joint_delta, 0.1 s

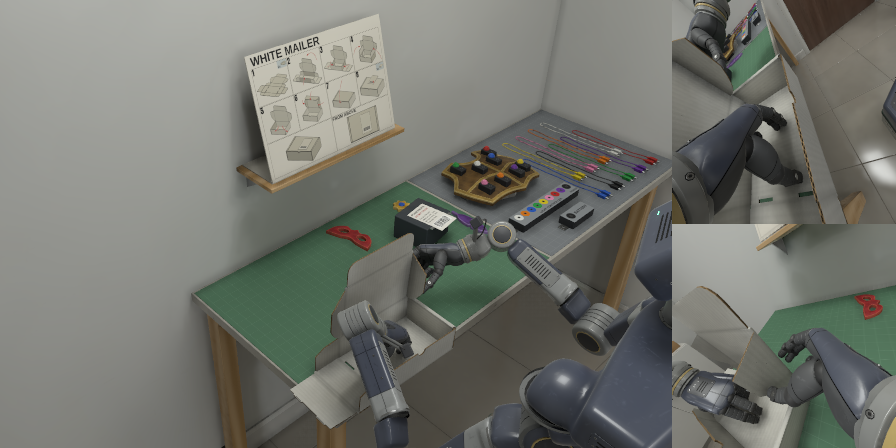R joints 14 45 -25 72 69 -65 23, 613 -5 886, -15 87 -47, 98 17 0, 49, tips 16 12 125, 24 76 125, 6 76 125, -10 40 66, -21 39 59. L joints 35 51 -50 79 70 -89 -53, 525 135 779, 3 0 -100, -23 97 -1, 78, tips 14 0 125, 24 -93 125, 7 -94 125, -10 -40 66, -21 -39 60. Torso joints 440. Base. Camera -263 921 1952, 64 -51 -58, -62 -78 1

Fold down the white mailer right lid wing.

R495494481506488537528491t499504500i500495500m500495500r500500500l501500500 L508477494490493512492485t516495501i500500499m498500502l500500499 T499 B500500500
